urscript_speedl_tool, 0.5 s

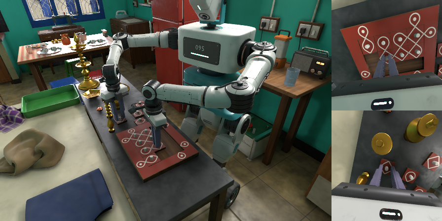R -276 607 888, 0 100 0, 73 0 68, 30. L -67 595 658, 0 100 0, -45 0 89, 12. Base. Camera 634, -3 55 84, 100 5 0

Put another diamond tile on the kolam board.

speedl(in_tool([0.000, 0.000, 0.003, 0.00, 0.00, 0.00]), a=5) # right
rq_move(237) # right
speedl(in_tool([-0.001, 0.001, 0.002, 0.00, 0.00, 0.00]), a=5) # left
rq_move(196) # left
set_base([0.000, 0.000, 0.000])
